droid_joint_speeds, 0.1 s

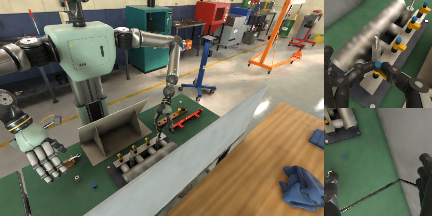R joints 84 69 -67 110 -77 0 143, 578 -316 351, 42 27 -87, 90 -26 36, 126, tips 0 -75 145, 23 74 147, 0 74 147, -23 74 147. L joints 80 69 -120 115 -7 -1 155, 510 186 138, 43 -64 -64, -84 -55 -2, 7, tips 0 13 144, 23 -78 145, 0 -11 146, -23 -78 145. Torso joints 875. Base. Camera 1022 -284 833, -58 54 -61, 65 76 5

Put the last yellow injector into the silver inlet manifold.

[0.00, 0.00, 0.00, 0.00, 0.00, 0.00, 0.00, 0.00, 0.000, 0.000, 0.000, 0.000, 0.000, 0.000, 0.000, 0.000, 0.000, 0.000, 0.000, 0.000, -0.27, 0.02, -0.01, 0.14, 0.41, -0.50, 0.02, 1.00, 0.000, 0.000, 0.000, 0.000, 0.000, 0.000, 0.000, 0.000, 0.000, 0.000, 0.000, 0.000, 0.000, 0.000, 0.000, 0.00]
